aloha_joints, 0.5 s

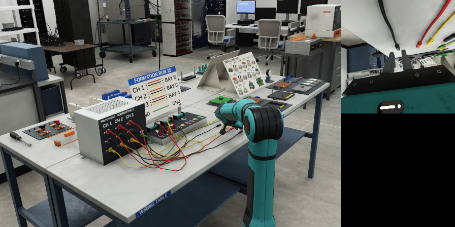R joints 50 -5 115 -49 43 74, 387 -567 37, -5 -74 -67, 100 -7 0, 20. Camera -305 1071 795, 54 -77 -35, -83 -56 -5
[0.873, -0.088, 2.013, -0.862, 0.744, 1.284, 0.18]

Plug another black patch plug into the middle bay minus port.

[0.888, -0.062, 2.031, -0.898, 0.707, 1.322, 0.18]
